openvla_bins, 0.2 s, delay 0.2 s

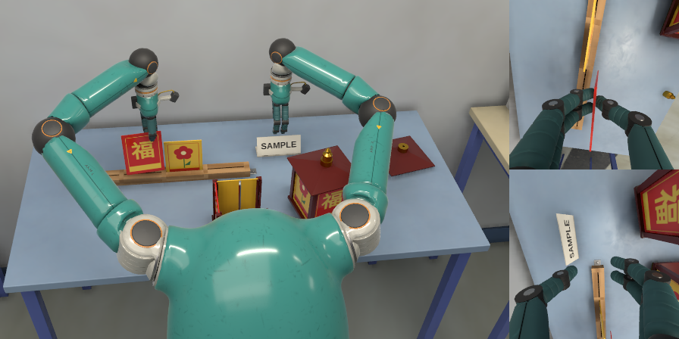R 66 -137 1705, -3 73 68, 12 68 -73, 48, tips 0 -33 145, 12 32 147, -12 32 147. L -286 -96 1626, -4 73 68, 27 67 -70, 0, tips 0 8 144, 12 -5 146, -12 -6 146. Base. Camera 1241, 3 -73 -68

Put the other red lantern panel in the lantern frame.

128 128 128 128 128 128 97 128 128 128 128 128 128 128 128 128 164 119 107 131 97 101 0 128 128 128 128 128 128 128 128 128 128 128 128
